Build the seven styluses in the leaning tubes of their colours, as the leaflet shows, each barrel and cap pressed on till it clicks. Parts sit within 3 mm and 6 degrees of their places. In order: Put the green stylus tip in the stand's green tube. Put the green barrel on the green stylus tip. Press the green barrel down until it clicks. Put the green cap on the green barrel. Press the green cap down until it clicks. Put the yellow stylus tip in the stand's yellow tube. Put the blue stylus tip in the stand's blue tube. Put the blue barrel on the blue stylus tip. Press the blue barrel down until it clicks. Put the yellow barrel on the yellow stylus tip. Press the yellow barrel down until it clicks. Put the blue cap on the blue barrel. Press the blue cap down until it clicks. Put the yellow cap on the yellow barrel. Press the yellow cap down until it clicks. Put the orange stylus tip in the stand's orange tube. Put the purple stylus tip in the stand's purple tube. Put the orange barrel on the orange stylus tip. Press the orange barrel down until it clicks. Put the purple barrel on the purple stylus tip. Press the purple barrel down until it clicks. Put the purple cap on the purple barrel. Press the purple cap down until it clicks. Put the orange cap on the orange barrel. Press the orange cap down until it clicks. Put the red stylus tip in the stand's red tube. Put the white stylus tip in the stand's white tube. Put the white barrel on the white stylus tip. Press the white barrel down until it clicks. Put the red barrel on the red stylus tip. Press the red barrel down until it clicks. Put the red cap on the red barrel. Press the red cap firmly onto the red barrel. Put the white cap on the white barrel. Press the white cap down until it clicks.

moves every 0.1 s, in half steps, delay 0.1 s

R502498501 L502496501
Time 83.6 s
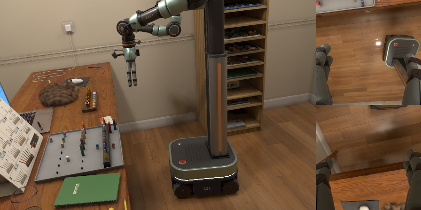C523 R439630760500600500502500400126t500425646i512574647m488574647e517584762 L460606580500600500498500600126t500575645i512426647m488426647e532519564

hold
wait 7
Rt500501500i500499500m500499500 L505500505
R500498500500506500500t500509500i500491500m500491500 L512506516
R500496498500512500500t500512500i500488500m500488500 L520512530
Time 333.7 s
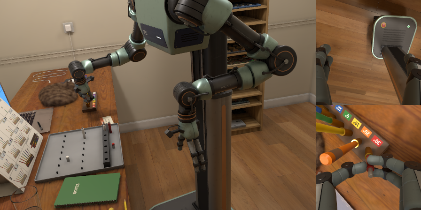C523 R383650633492588547576536445000t500490628i512506630m488508630e461586635 L512646469500600500462500592126t500575645i512426647m488426647e588570485

R499524515
R499518513
R499510506t500501499i500500499m500499499
Rt500496500i500506500m500504500
Rt500493502i500509501m500508501
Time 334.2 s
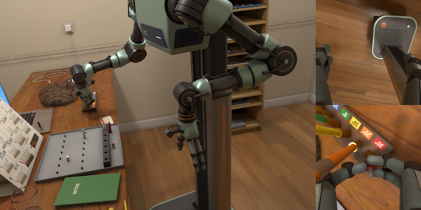C523 R383654636492588547575536445000t500490628i512506629m488508630e461586634 L512646469500600500462500592126t500575645i512426647m488426647e588570485

Rt500493502i500510501m500508501
Ri500507501m500506501
R502498500t500498500i500503500
Rm500501500
hold
hold
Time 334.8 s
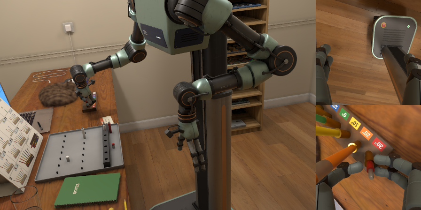C523 R383655636492588547576536445016t500483629i512516630m488516631e461586634 L512646469500600500462500592126t500575645i512426647m488426647e588570485

hold
R502484491
R504466483
R507444470499504502500
R512430454495508503500
R520436436489516505500
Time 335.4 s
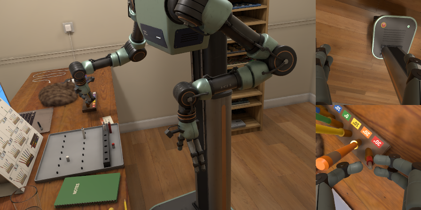C523 R383648633492588546575536444017t500483629i512516630m488516631e461585635 L512646469500600500462500592126t500575645i512426647m488426647e588570485

R531448423485524506500
R539468413483528506500
R544484409483528506500
R547494411481530505500
R547498413481532505500
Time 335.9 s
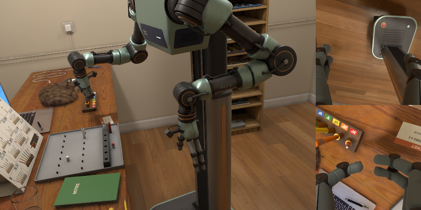C523 R392637612495593536559531426017t500483629i512516630m488516631e463589631 L512646469500600500462500592126t500575645i512426647m488426647e588570485

R548504415481532505500
R546506417482530504500
R548510415482530504500
R546512417482530504500
R548514415480530503500
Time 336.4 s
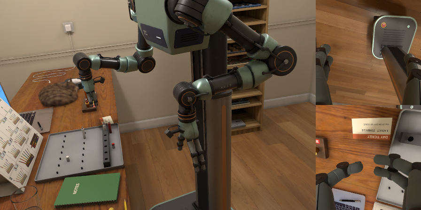C523 R405638588499598520533519408017t500483629i512516630m488516631e473598615 L512646469500600500462500592126t500575645i512426647m488426647e588570485

R550516414480530503500
R548518417484528502500
R543518422486526501500
R533518439488520501500
R522516462492512500500
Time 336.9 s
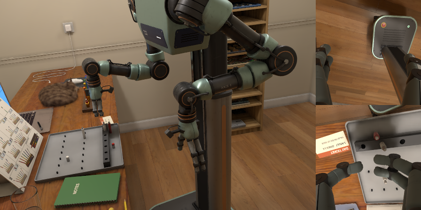C523 R417643565500600504507504400017t500483629i512516630m488516631e489601592 L512646469500600500462500592126t500575645i512426647m488426647e588570485

R511508485
R503502497
hold
hold
hold
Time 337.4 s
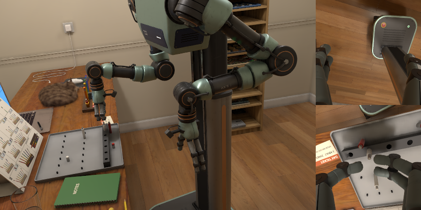C523 R420645560500600500502500400017t500483629i512516630m488516631e494601587 L512646469500600500462500592126t500575645i512426647m488426647e588570485

hold
R499500502
hold
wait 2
R500514500
R500528500498502500500
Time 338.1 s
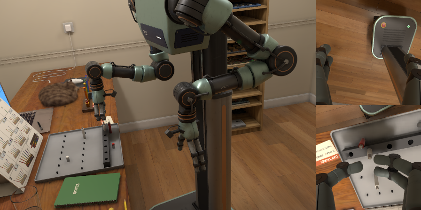C523 R420645560500600500502500400017t500483629i512516630m488516631e493601587 L512646469500600500462500592126t500575645i512426647m488426647e588570485

R500540502
R500544502
R500542502
R500534500
R500518500
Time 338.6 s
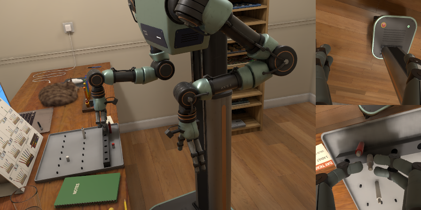C523 R420655560500600500501500400017t500483629i512516630m488516631e494601589 L512646469500600500462500592126t500575645i512426647m488426647e588570485

R500506500
hold
Rt500505500i500495500m500495500
hold
Rt500505500m500495500
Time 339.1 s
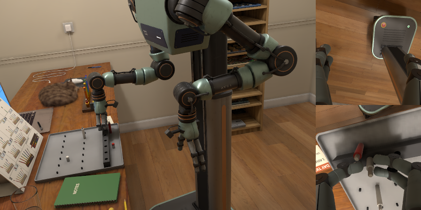C523 R420658560500600500501500400013t500485629i512515630m488515631e494601590 L512646469500600500462500592126t500575645i512426647m488426647e588570485

Rt500504500i500495500m500495500
Rt500503500i500495500m500495500
Rt500503500m500495500
Rt500499500i500498500m500495500
Rt500500499m500499499
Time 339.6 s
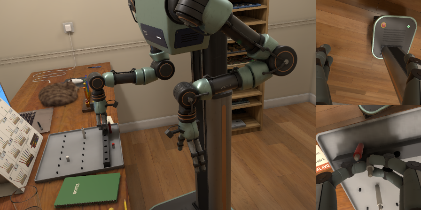C523 R420658560500600500501500400002t500489630i512509631m488508631e494601589 L512646469500600500462500592126t500575645i512426647m488426647e588570485

Rt500503497i500498498m500499498
Rt500505497i500497498m500499498
hold
Ri500497499m500497499
hold
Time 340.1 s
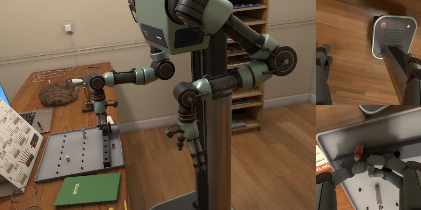C523 R420658560500600500501500400001t500490628i512508630m488507630e494601589 L512646469500600500462500592126t500575645i512426647m488426647e588570485

hold
R500486502
R500470502t500504498
R499454504500504500500
R496442509498508499500
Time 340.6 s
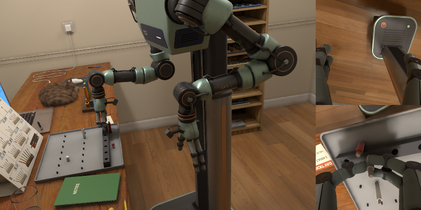C523 R420654561500600499500499400000t500490628i512508630m488507630e494601589 L512646469500600500462500592126t500575645i512426647m488426647e588570485

R488448526493516497500
R478462544491524498500
R471480558489528498500
R470494565489530496500
R472506564491530496500
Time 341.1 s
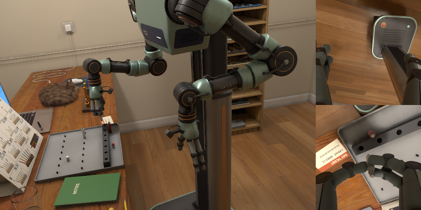C523 R415644571500600493481493402000t500491628i512508630m488507630e485600608 L512646469500600500462500592126t500575645i512426647m488426647e588570485

R474512555493528496500
R481514541493520497500
R486512528496512499500
R493508514498506500500
hold
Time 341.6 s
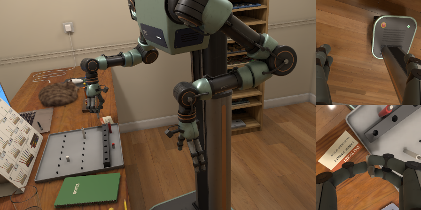C523 R409647582501599487463488408000t500491628i512508630m488507630e475589633 L512646469500600500462500592126t500575645i512426647m488426647e588570485

hold
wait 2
B500499500
B498493500
B495482500
B491468500
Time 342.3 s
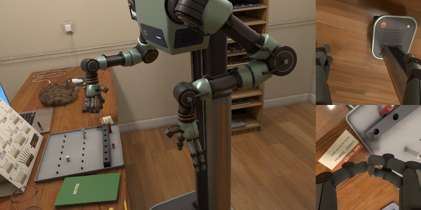C523 R409647583501599487462488408000t500491628i512508630m488507630e475589634 L512646469500600500462500592126t500575645i512426647m488426647e588570486

B487457500
R499502513 B484448500
B483442500
B483439500
B483441501
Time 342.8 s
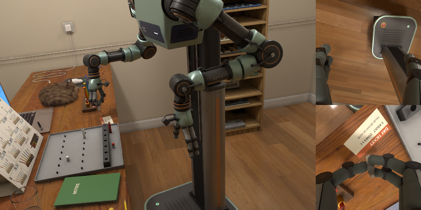C523 R407647608501599487462488408000t500491628i512508630m488507630e473589659 L509646494500600500462500592126t500575645i512426647m488426647e585570511

B484446501
B486454500
B489463500
B493474500
B497488500
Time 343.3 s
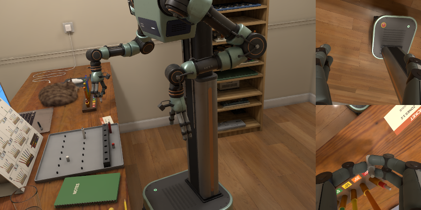C523 R403647637501599486462488408000t500491628i512508630m488507630e469589687 L506646523500600500462500592126t500575645i512426647m488426647e582570539

hold
hold
hold
hold
hold
